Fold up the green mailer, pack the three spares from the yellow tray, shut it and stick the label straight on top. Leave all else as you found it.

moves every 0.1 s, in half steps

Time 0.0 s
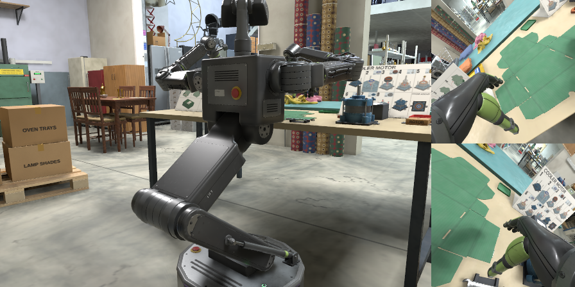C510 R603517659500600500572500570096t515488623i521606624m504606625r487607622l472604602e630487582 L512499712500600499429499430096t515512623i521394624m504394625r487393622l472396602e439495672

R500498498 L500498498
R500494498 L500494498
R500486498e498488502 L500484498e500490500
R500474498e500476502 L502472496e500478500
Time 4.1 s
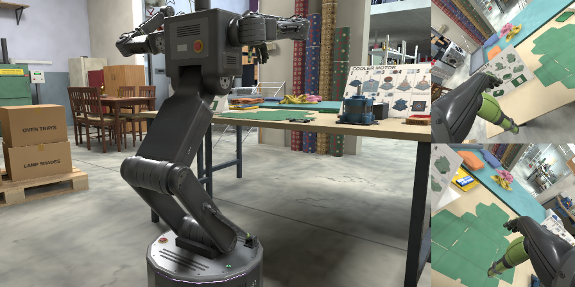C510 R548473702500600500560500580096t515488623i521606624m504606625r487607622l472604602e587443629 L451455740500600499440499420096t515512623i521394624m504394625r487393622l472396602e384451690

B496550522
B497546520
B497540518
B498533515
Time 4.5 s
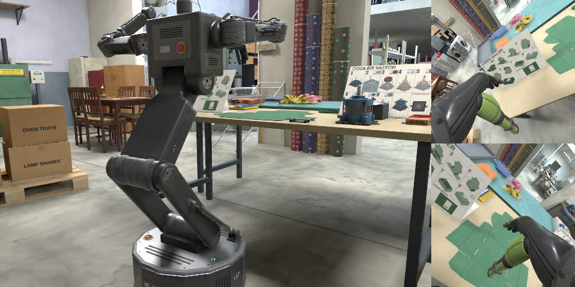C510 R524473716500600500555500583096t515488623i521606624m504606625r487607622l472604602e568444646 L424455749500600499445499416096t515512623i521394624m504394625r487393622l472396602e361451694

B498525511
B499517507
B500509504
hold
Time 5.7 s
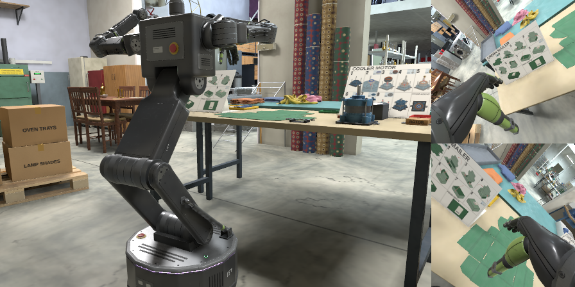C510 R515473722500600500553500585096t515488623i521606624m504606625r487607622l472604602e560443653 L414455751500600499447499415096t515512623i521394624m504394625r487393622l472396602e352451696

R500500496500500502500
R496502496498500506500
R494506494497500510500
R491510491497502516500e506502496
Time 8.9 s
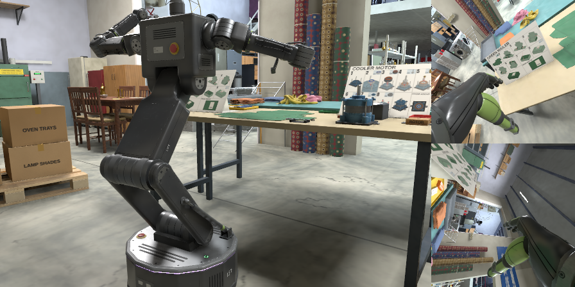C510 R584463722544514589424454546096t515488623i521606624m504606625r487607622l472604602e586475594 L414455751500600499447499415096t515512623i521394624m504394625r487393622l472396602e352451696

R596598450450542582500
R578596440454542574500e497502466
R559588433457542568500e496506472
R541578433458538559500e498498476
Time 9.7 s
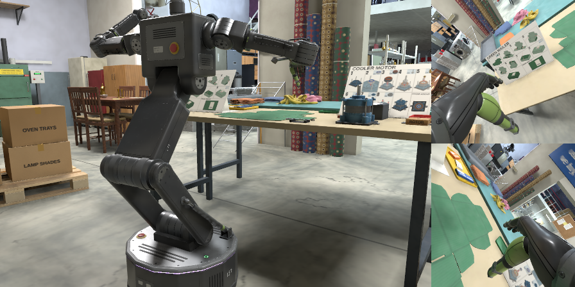C510 R607501694529592527512469594096t515488623i521606624m504606625r487607622l472604602e586472583 L414455751500600499447499415096t515512623i521394624m504394625r487393622l472396602e352451696

R508526445471526520500
R504522448473524518500
R502516450475522516500
R498512454479520516500
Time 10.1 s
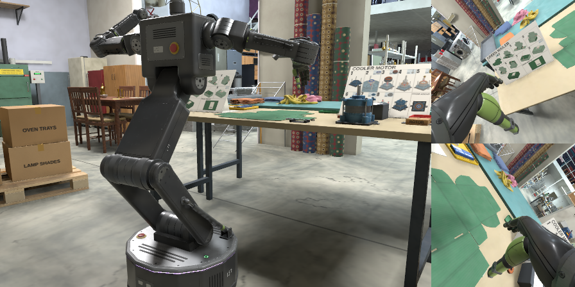C510 R607506681518598503533491594096t515488623i521606624m504606625r487607622l472604602e586471582 L414455751500600499447499415096t515512623i521394624m504394625r487393622l472396602e352451696

R497510458481518514500e500502500
R497508462483514511500e500504502
R495506466485512509500e500502500
R498502470487512507500
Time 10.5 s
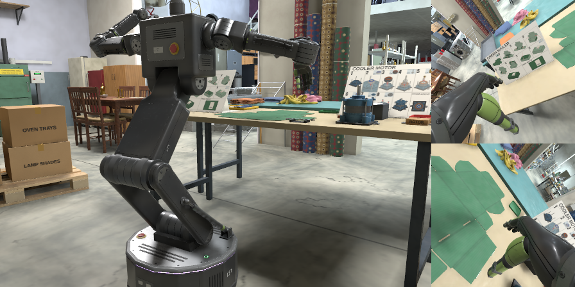C510 R607508673508599489544507590096t515488623i521606624m504606625r487607622l472604602e586472581 L414455751500600499447499415096t515512623i521394624m504394625r487393622l472396602e352451696

R496500476488508505500
R499500484492506505500
R499500490
hold
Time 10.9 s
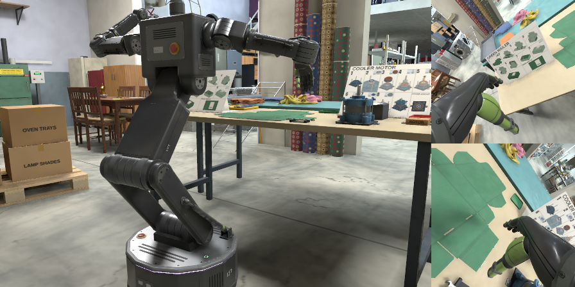C510 R606509669504598482548513587096t515488623i521606624m504606625r487607622l472604602e586471581 L414455751500600499447499415096t515512623i521394624m504394625r487393622l472396602e352451696

R500498496500500500500
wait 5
R498496498
hold
hold
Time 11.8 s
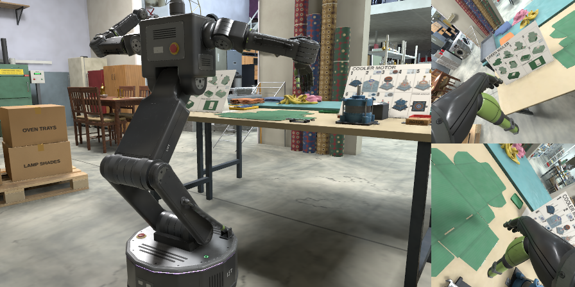C510 R606508669504598482548514587096t515488623i521606624m504606625r487607622l472604602e587471581 L414455751500600499447499415096t515512623i521394624m504394625r487393622l472396602e352451696

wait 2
L500504502498498498500
L501514508496498496500
L503526514496496494500
R500498498 L506536520493494492500e509538511
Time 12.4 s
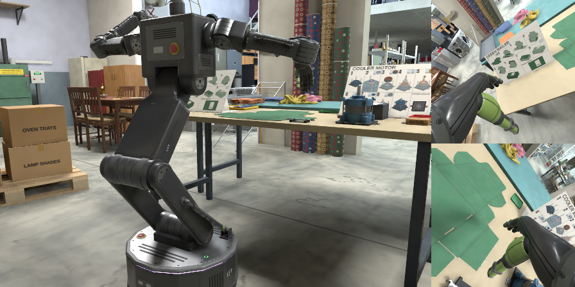C510 R606508669504598482548513587096t515488623i521606624m504606625r487607622l472604602e587471581 L415458753503600496449498414096t515512623i521394624m504394625r487393622l472396602e352453696

L512546523489494491500e513544515
L520556527487494489500e517548517
L530568530485494489500e526554522
L542574529485496489500e534554527
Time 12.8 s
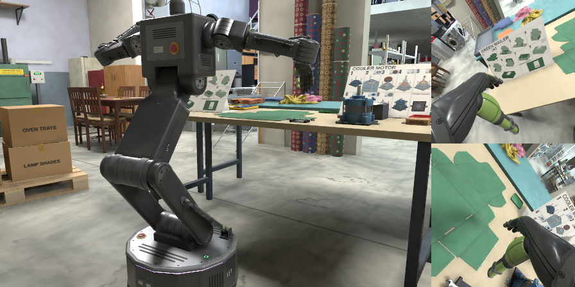C510 R606508669504598482548514587096t515488623i521606624m504606625r487607622l472604602e586471581 L419471759511599487453494412096t515512623i521394624m504394625r487393622l472396602e357464700

L558580526485498491500e540556529
L572586523485500491500
L590586517485502493500
L605584510488506497500e569548537
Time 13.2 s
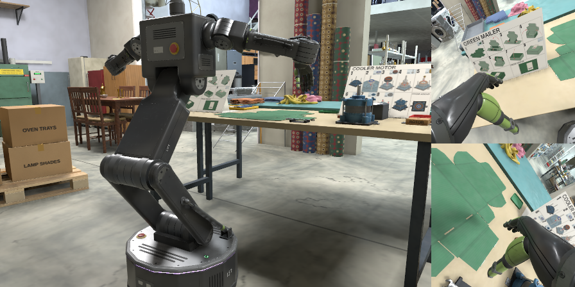C510 R606508669504598482548514587096t515488623i521606624m504606625r487607622l472604602e586471581 L435490764517595475452486414096t515512623i521394624m504394625r487393622l472396602e368476708

L618580501490508501500e575536538
L628574490492510503500e583532538
L635566482496514504500e589526535
L636556473503518508500e595516535
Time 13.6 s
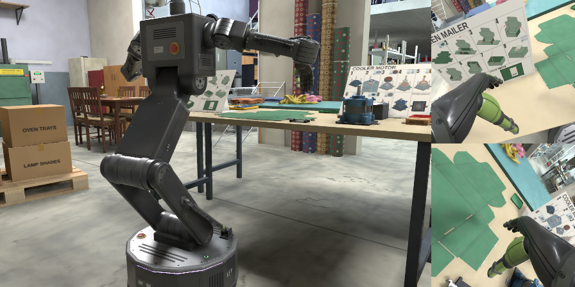C510 R606508669504598482548514587096t515488623i521606624m504606625r487607622l472604602e586471581 L463507762512594467445479419096t515512623i521394624m504394625r487393622l472396602e386483716

L636548467507518510500e597508531
L631540462509518511500e596498527
L621528461513520511500e594490523
L609522459517520511500e590486517
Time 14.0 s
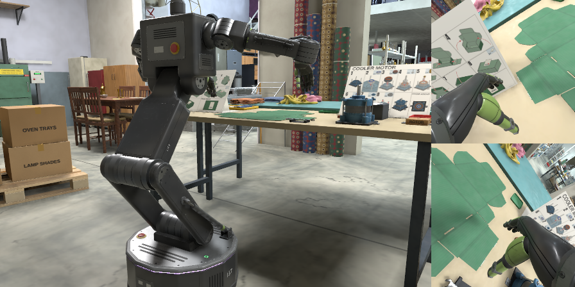C510 R606509668504598482548514587096t515488623i521606624m504606625r487607622l472604602e586471581 L492517755499596472435478427096t515512623i521394624m504394625r487393622l472396602e408483723

L597516460519518511500e581480512
L585510463521518510500e577476508
R498498498 L572506468521516510500e569476505
L560504475521514508500e558478502
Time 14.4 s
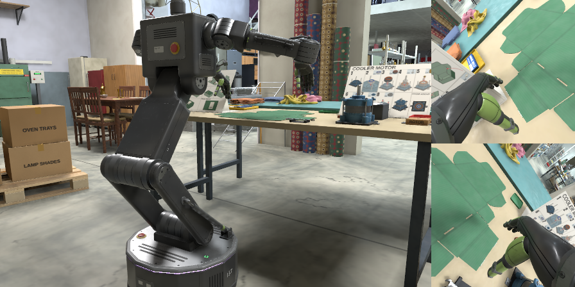C510 R606509668504598482548514587096t515488623i521606624m504606625r487607622l472604602e586470581 L510520748488598485428481433096t515512623i521394624m504394625r487393622l472396602e424478725

L549502480519512507500e548480500
L535500483514508505500e538482499
L523498488510506503500e528488498
L513496493506506502500e518492499
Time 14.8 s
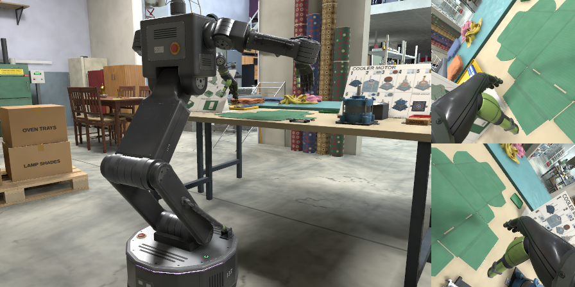C510 R606508668504598482548513587096t515488623i521606624m504606625r487607622l472604602e586470581 L520520745482598499424485437096t515512623i521394624m504394625r487393622l472396602e433474725

hold
L500498498
hold
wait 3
L496498498
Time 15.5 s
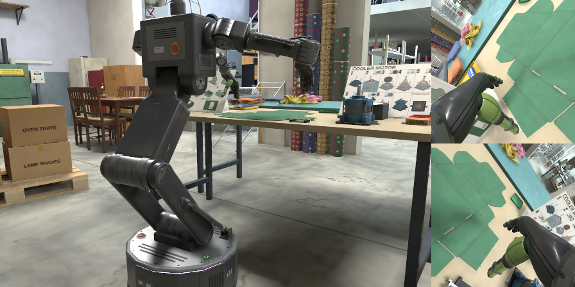C510 R606509668504598482548514587096t515488623i521606624m504606625r487607622l472604602e586471581 L521520744482598501423486438096t515512623i521394624m504394625r487393622l472396602e434474724

L494496498
hold
hold
R498504502 L498502502
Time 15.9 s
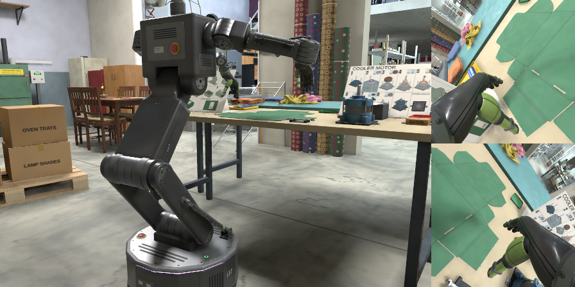C510 R606509668504598482548514587096t515488623i521606624m504606625r487607622l472604602e586471581 L521520744482598501423486438096t515512623i521394624m504394625r487393622l472396602e434474725

R507534512 L509530517502500500500
R516568525 L520560531
R520586531498502500500 L518570525
R520586529 L509566513
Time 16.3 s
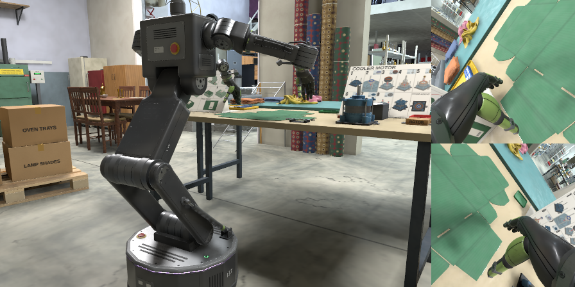C510 R610522673503598481549515586096t515488623i521606624m504606625r487607622l472604602e586476585 L524531749481598501423486438096t515512623i521394624m504394625r487393622l472396602e438478722

R512576521 L500554504
R505568510 L498544498
R500556502 L496534498
R498546500 L496526500
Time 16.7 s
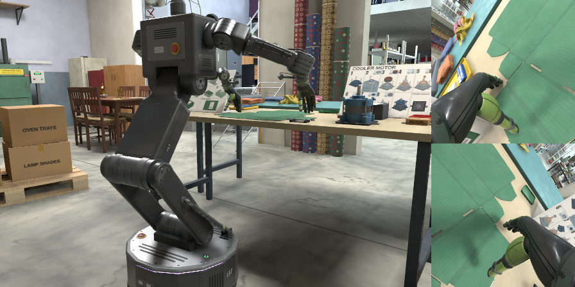C510 R612536676504598481549515586096t515488623i521606624m504606625r487607622l472604602e583482589 L524541749481598501423486438096t515512623i521394624m504394625r487393622l472396602e439483720

R498536500 L498512500
R498528502
R498518500 L496510500
L496510500498498502500m500498501
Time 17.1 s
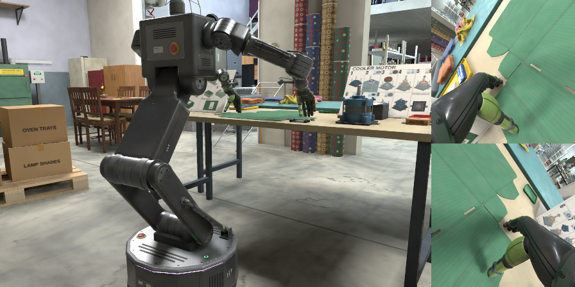C510 R612542676505598483549512586096t515488623i521606624m503604625r487607622l472604602e583484589 L525542749483598503422488438096t515512623i521394624m504395625r487393622l472396602e439484720

Rm501504501
hold
R496514496m501505501 Lm501497500
R486510497 L490506499
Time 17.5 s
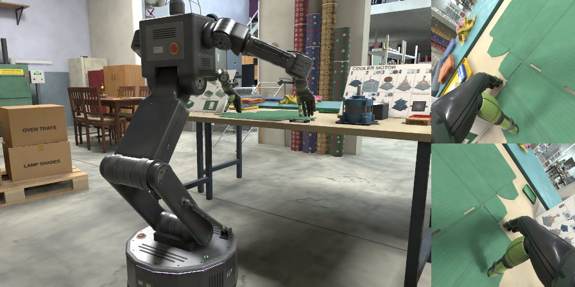C510 R612542676506599484549511586096t515488623i521606624m504604625r487607622l472604602e583485589 L525542749483599503423489437096t515512623i521394624m504395625r487393622l472396602e439484720

R478504498m501506500 L481502493e487494507
R472504496494496504500m502505500 L474502478496496502500m500498500
R471504494496490504500m503502500 L467502462496492502500
R475504492496488502500m504500501 L463502459496490502500m500503501
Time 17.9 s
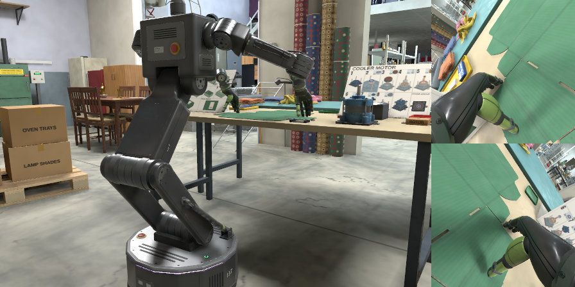C510 R609542676506598483548512587096t515488623i521606624m502611624r487607622l472604602e583484587 L522542747483599502424488436096t515512623i521394624m504389624r487393622l472396602e434484721

R479504494496490502500m504497501 L461502461498490502500m500505501
R480504496496490504500m503495502 L461504465498490502500
R478504498496488504500m502494502 L459504467496490502500m500505501
R476504500496488502500m502493502 L456504471496490502500m500505501
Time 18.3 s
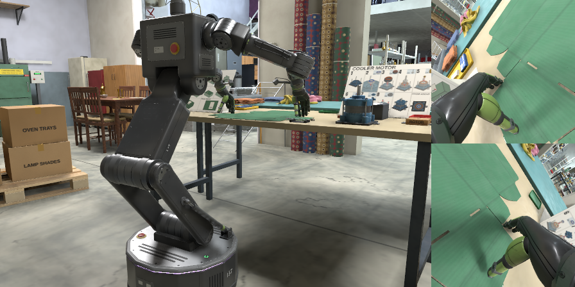C510 R605542675507598484540512591096t515488623i521606624m504611625r487607622l472604602e583484586 L513542738483599501430488430096t515512623i521394624m504391625r487393622l472396602e426487721

R470506502496490502500m502493501 L452504476498492504500
R462506507m502493501 L453504488496494504500m500505502
R457506509 L454504502e464492505
R449506510 L451504514496500502500m500505501
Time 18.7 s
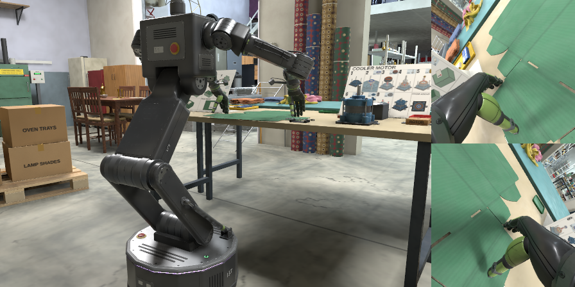C510 R599542677508598484537512592096t515488623i520606624m504606625r487607622l472604602e582485586 L505542735483599500432488427096t515512623i521394624m504393625r487393622l472396602e418487722

R445506510496500502500 L452506522498502502500m500505501
R444506504496504502500 L458506523498506504500
R446506496494506502500i501500500 L464504523496508504500
R445506486494508502500m502499501 L467504521496508502500m499502501
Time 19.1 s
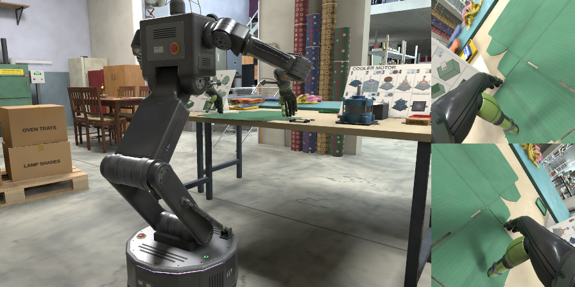C510 R589541678507598484540512591096t515488623i521606624m504605625r487607622l472604602e581487588 L497542740483598501429488430096t515512623i521394624m505396626r487393622l472396602e410485722

R442506480496510504500 L469506520498510502500m499501501
R444506474496512504500 L473506518498512502500
R450502472494512502500m501497501 L477500514498510502500m498500500
R472480478i501499501 L484476503498506504500m498500500
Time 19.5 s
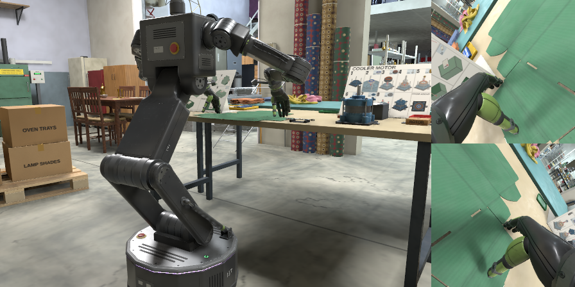C510 R578541674505599484548512587096t515488623i521607624m505607625r487607622l472604602e580489586 L492542744483599502424488437096t515512623i521394624m504395626r487393622l472396602e404483722

R497458490496500502500m500496501 L491450491498504502500
R520452498500492504500m499500499 L497446466500504496500m500498500
R528466502500482504500i499501500m499502499 L497466438501506492500e480490500
R537482505500472504500 L497488410503510488500
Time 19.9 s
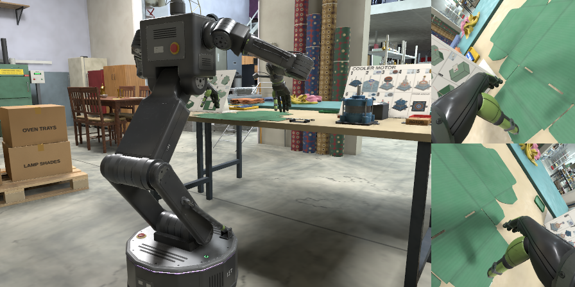C510 R580534673504598483544514589096t515488623i522604625m505604626r487607622l472604602e582485584 L491534740485599502421489439096t515512623i521394624m503395626r487393622l472396602e401480723

R541494511502468504500 L496504394503512484500
R545500513502466504500 L495512388503514482500
R545502511502466504500 L495512388503514482500
R545500511504466504500 L497512386503514482500
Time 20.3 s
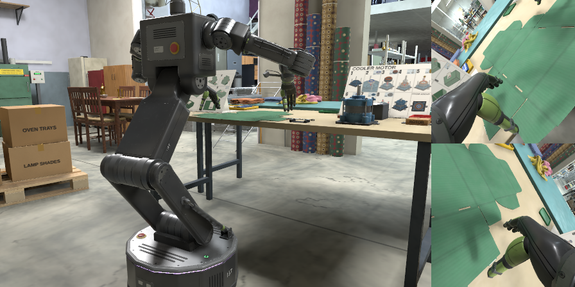C510 R590534676505599485518514597096t515488623i521605624m504606625r487607622l472604602e583482584 L491535714499600507415503448096t515512623i521394624m503394626r487393622l472396602e396486718

R545500511504466504500 L497512386503516482500e494540476
R543502513504464504500 L495510388503516482500e496542474
R543502513504464504500 L495512388503514482500e502550470
R545500511502466504500e503496536 L495512388503514482500e505556461
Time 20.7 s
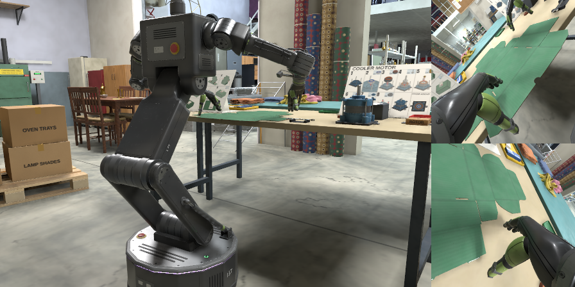C510 R600535679505599489491512599096t515488623i521605624m504606625r487607622l472604602e584482589 L492537689514599509411517458096t515512623i521394624m503394626r487393622l472396602e395496712

R545500511502466502500 L496510396503514484500e505554458
R545500513504464502500 L497506436503508490500e504532472
R545502513504464504500 L498502478e501512492
R545502513502466502500
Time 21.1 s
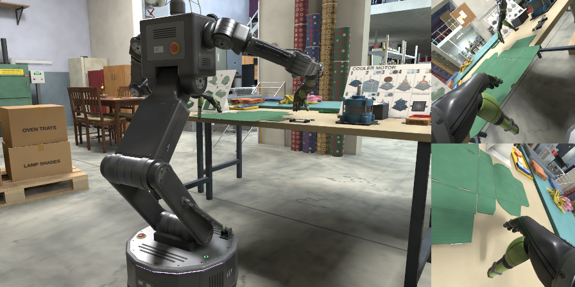C510 R611536682504600492465509593096t515488623i521605624m504606625r487607622l472604602e583481600 L492539675523597510410525463096t515512623i521394624m503394626r487393622l472396602e396504706

R541502511502468502500
R523498506502480502500
hold
R500498496
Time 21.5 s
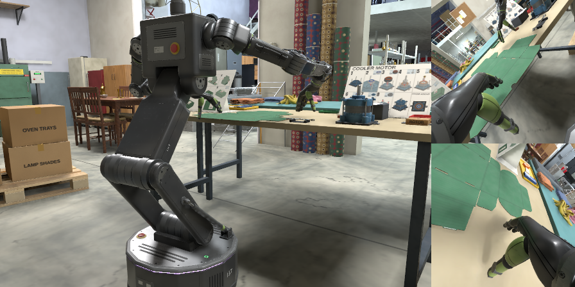C510 R616536684502600494451507587096t515488623i521605624m504606625r487607622l472604602e582480611 L492539675522597510410524463096t515512623i521394624m503394626r487393622l472396602e396504707

R500498496500500498500
hold
hold
hold
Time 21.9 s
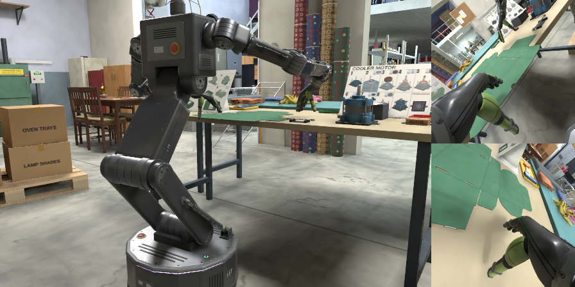C510 R616536683503600494451507587096t515488623i521605624m504606625r487607622l472604602e582480611 L492539675522597510410524463096t515512623i521394624m503394626r487393622l472396602e396504707

R496496500 L498500500
R496496502 L498500500
L498500500
hold
hold
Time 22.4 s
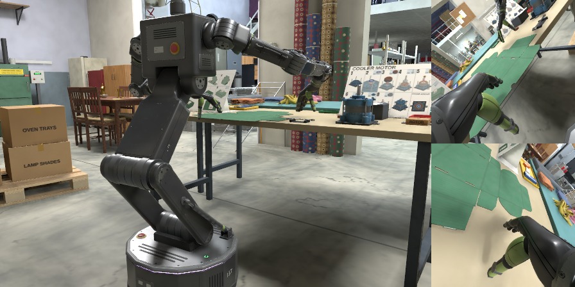C510 R616536684503600494451507587096t515488623i521605624m504606625r487607622l472604602e582480611 L492539675522597510410524463096t515512623i521394624m503394626r487393622l472396602e396504707

Ri500501500
Rt517508502i501507497m500503500r500501500
Rt548539497i502516492m500516497r499508497l499502499
Rt558569480i504530480m500530490r498521491l496506496
Rt536587460i505531477m500537481r497525486l492512490
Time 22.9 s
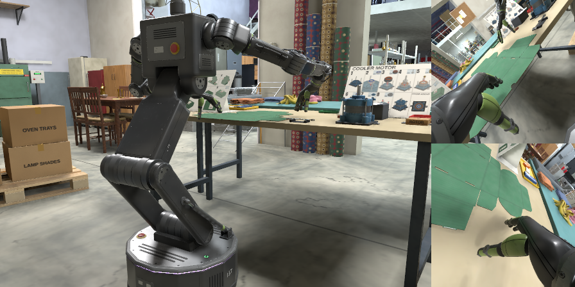C510 R616536684503600494451507587084t564524619i523621617m504624622r486617618l470607601e582480611 L492539675522597510410524463096t515512623i521394624m503394626r487393622l472396602e396504707

Rt494579455i504524479m500525485r496525482l491514488
Rt477549471i502510489m500512490r497516487l492513487
Ri501504495m500507493r498510490
Rt491506497i500501498
